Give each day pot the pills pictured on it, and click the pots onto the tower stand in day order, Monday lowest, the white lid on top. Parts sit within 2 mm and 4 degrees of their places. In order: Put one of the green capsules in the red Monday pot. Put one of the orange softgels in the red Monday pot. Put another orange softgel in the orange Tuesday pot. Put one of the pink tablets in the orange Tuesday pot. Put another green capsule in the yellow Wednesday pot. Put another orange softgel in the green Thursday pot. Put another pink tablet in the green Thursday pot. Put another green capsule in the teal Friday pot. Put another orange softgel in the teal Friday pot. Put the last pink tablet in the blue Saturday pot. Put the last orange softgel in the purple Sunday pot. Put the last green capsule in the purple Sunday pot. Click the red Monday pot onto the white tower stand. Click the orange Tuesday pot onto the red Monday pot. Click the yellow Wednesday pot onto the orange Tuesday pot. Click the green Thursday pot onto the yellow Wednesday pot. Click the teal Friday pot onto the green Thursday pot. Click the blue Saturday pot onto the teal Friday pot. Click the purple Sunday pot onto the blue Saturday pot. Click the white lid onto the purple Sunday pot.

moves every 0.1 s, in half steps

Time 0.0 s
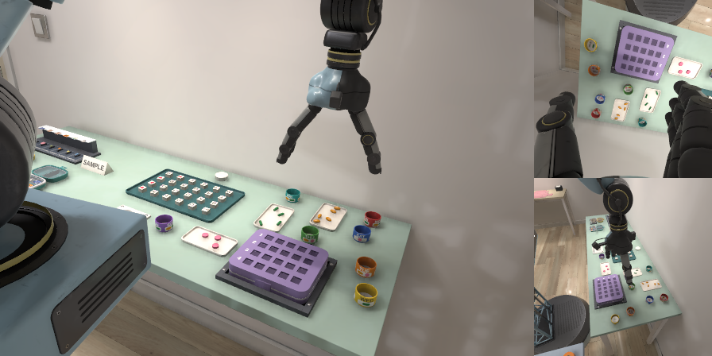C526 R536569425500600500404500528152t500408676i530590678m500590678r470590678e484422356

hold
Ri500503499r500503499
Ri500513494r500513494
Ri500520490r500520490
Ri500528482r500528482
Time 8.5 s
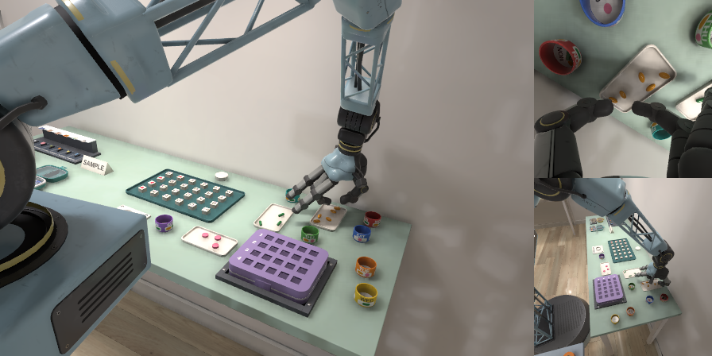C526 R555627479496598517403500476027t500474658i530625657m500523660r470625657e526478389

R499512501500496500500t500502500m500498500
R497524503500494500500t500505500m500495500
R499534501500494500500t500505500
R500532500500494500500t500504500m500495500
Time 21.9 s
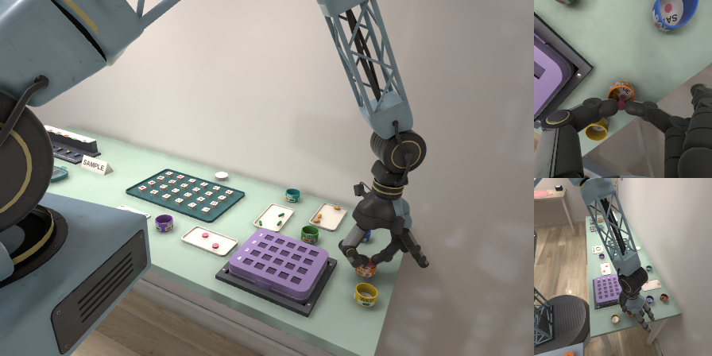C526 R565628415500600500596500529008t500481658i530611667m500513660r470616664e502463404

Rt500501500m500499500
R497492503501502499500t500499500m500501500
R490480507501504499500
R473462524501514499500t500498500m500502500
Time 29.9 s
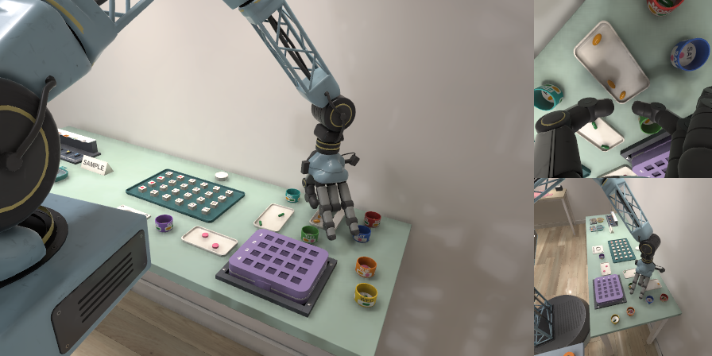C526 R542626465500600500539500408026t500475658i530623659m500524660r470617664e468474431

R500504500t500503500i500502498m500497500r500509492
R501516499t500505500m500495500
R501528499r500504496
R503534500t500504500m500495500
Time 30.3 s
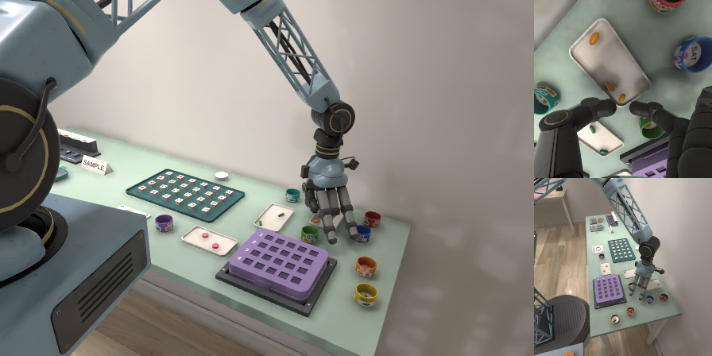C526 R542630464500600500539500408018t500479658i530622659m500519660r470621660e469476432

R501530501t500503500m500495500
R499522501t500503500m500495500
R499512499t500503500m500495500
Rt500504500m500495500
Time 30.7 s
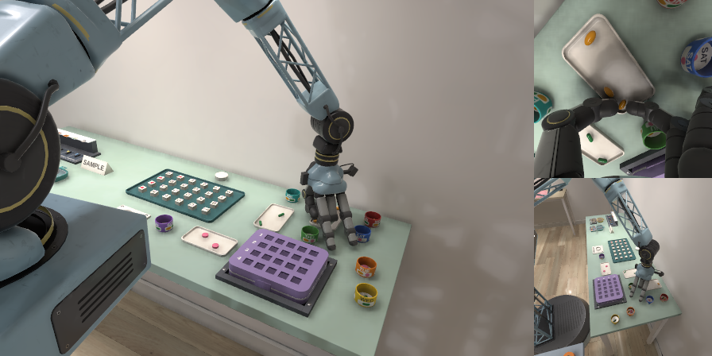C526 R542634465500600500539500408009t500482658i530622659m500514660r470620661e470479433

Rt500504500m500495500
Rt500504500m500495500
Rt500504500m500495500
Rt500500499m500499499
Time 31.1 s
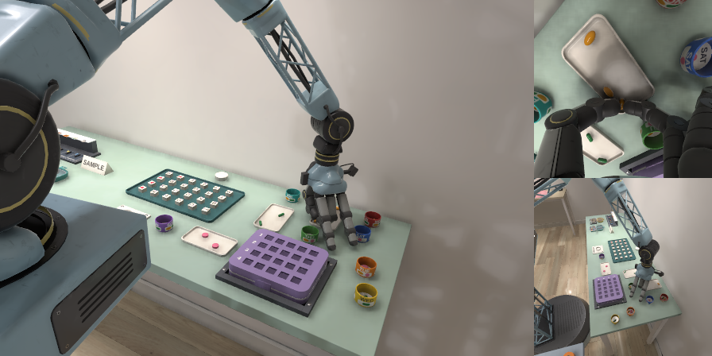C526 R542634465500600500539500408002t500484659i530622659m500510661r470620661e470479433

Rt500501498i500500499m500497497r500502498
R499496499500498500500i500498502m500497497r500500499
R497482494500496500500t500503498i500497502m500496498r500499501
R492466477499484501500t500503499i500498501r500499500
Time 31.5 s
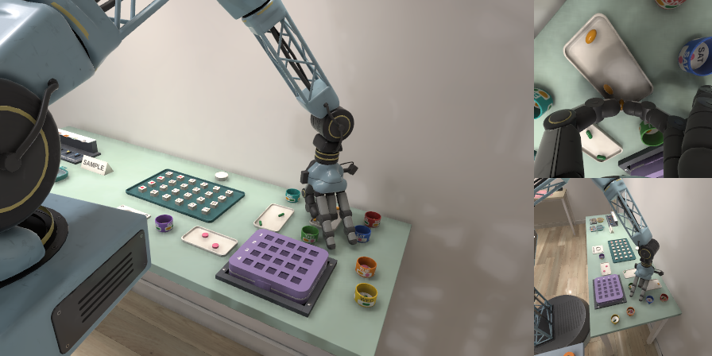C526 R542632464500600500541500409003t500484658i530617664m500510660r470617664e470478432

R484454448494460506500
R477458424494442508500
R475476412493436510500i500504497r500494504
R477500426493444507500
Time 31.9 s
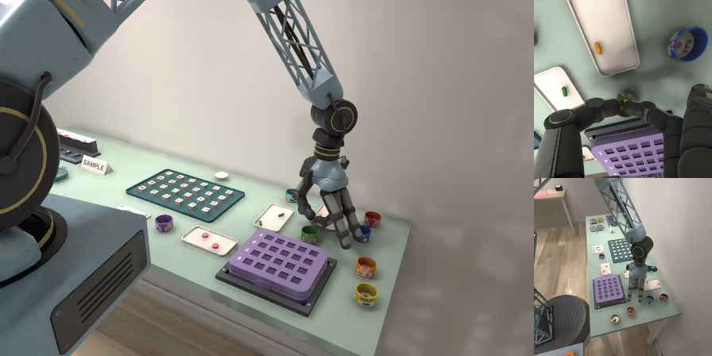C526 R537625448496600496573500431003t500484658i530613667m500510660r470615665e473466424

R486516458494466506500
R493520482497486503500
hold
hold
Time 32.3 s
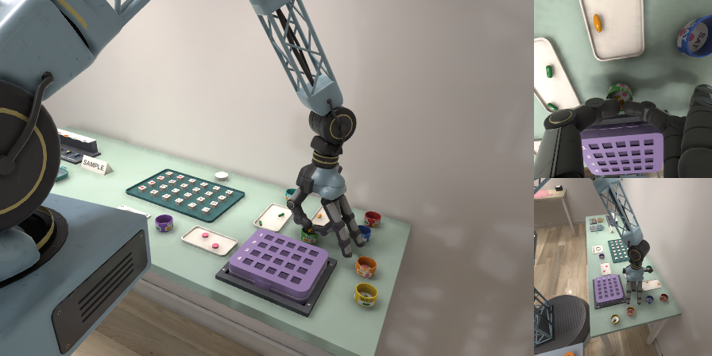C526 R536628445495600494580500439003t500484658i530615665m500510660r470611667e475466423

hold
R500502500t500501499i500501499m500498499
R500500500t500501500i500501500m500499500
R494484500500498500500t500499500i500501500m500501500
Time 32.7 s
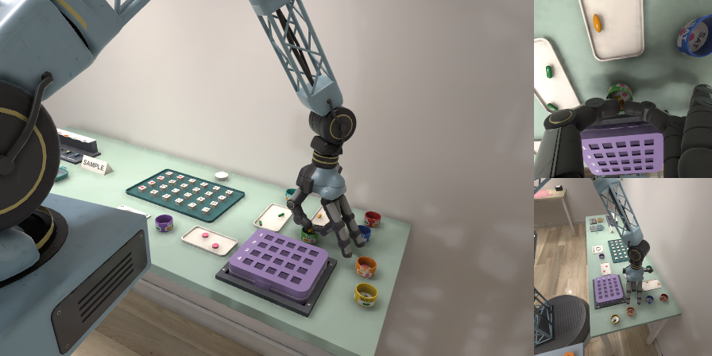C526 R536628445495600494579500439003t500484658i530615666m500510660r470611667e475466423

R486464500500492500500
R455444500500480497500t500498500m500502500
R421436497500466497500t500496500i500503497m500506500r500506496
R383450496501448496500t500493500i500506495m500509500r500510493
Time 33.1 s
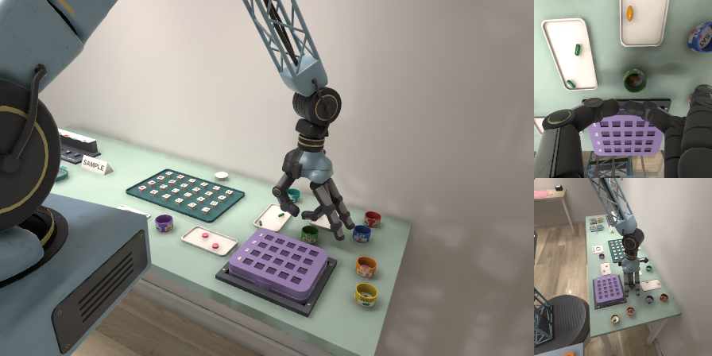C526 R525617444498600494589499454009t500482658i530615665m500514660r470614666e467456419

R363474493503438494500t500491500i500505496m500511500r500511492
R353492494503434494500t500491500i500505496m500510500r500508494
R350498494503434494500t500495500i500505496r500504496
R352504493504434496500i500505495r500502498
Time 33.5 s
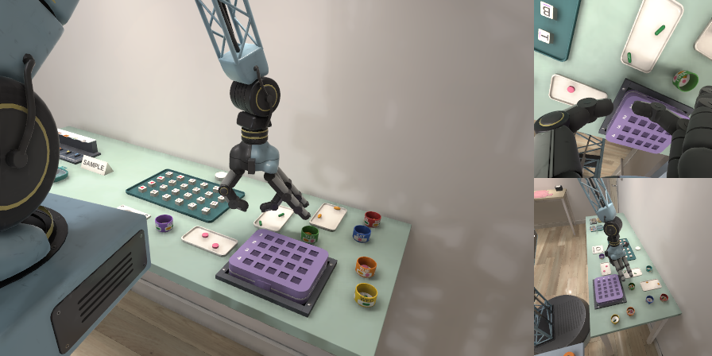C526 R495615443505600497600495499028t500473658i530621661m500524660r470622660e452444412

R357512493506436497500t500499500r500503497
R376534494504444499500i500504496
R398554494503454500500
R436556499503472500500
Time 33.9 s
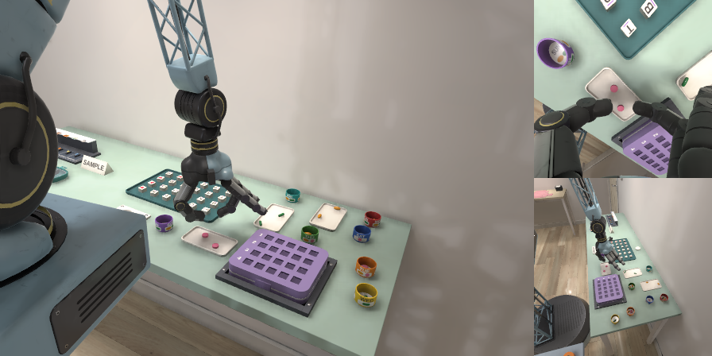C526 R471623442507600502593493536029t500473658i530621661m500525660r470622660e445442412

R470542499501488501500r500504496
R493522499
hold
R501500501500500500500
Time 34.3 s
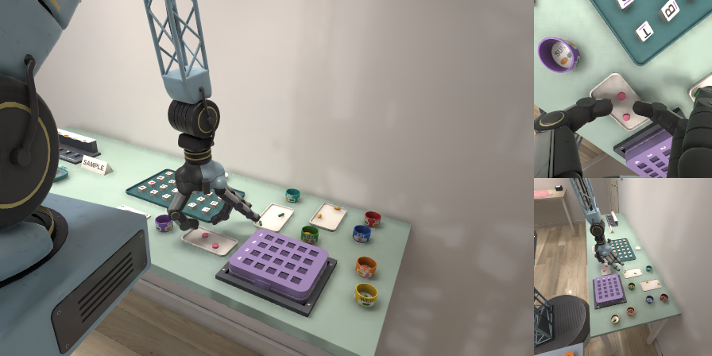C526 R469627442506600502592493538029t500472658i530621660m500525660r470622660e446446416

Ri500505496
hold
R501502499t500502500i500503497m500498500r500503497
R500512500t500505500m500495500
